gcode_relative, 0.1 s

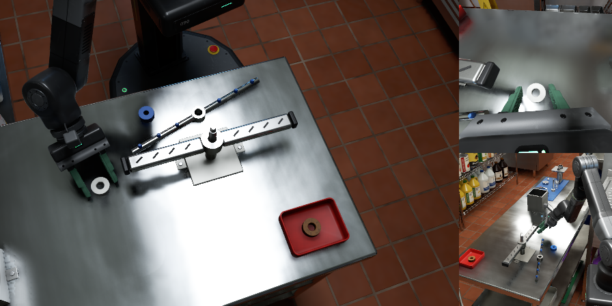R 476 -455 21, 68 2 -73, 4 -100 0, 54. Camera 894 -469 985, -32 28 -90, 52 85 8

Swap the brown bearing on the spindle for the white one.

G91 G1 X0.0 Y0.0 Z0.0 A0.2 B-0.1 C0.0 S23.1
